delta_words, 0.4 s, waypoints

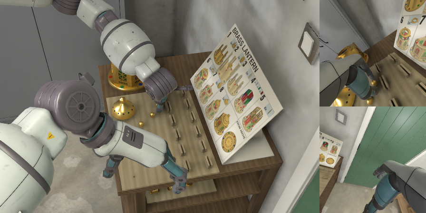R -22 681 405, 0 100 -1, 99 0 -13, 119, tips 21 -14 152, 30 130 154, 6 130 155. L 13 1078 956, 0 100 0, 22 0 -98, 13, tips 21 -35 154, 23 -82 155, 9 -54 93. Base. Camera 1109, 1 75 66, 100 -2 0

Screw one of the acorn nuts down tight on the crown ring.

R right 0t500500500m500500500 L right 0 close 11t500492500i501507500m500500500 B500500500
